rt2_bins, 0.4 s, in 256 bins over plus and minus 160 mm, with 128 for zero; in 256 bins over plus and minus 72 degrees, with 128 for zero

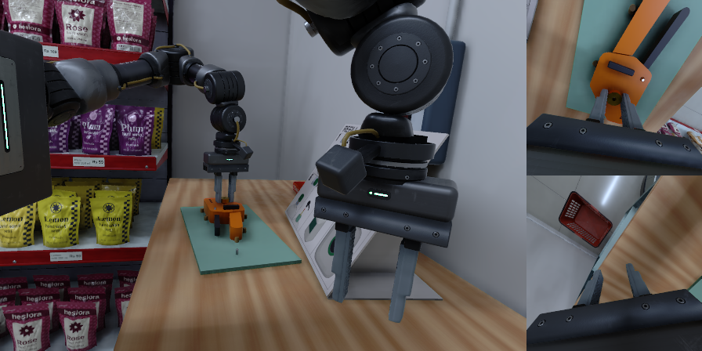R 619 -111 116, 0 0 -100, -86 51 0, 42. L 423 420 57, 0 0 -100, -90 -44 0, 24. Base. Camera 503 -383 281, 2 98 -19, 100 -1 7

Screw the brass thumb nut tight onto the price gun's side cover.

0 128 128 128 128 128 128 158 128 128 128 128 128 47 208 128 128 128
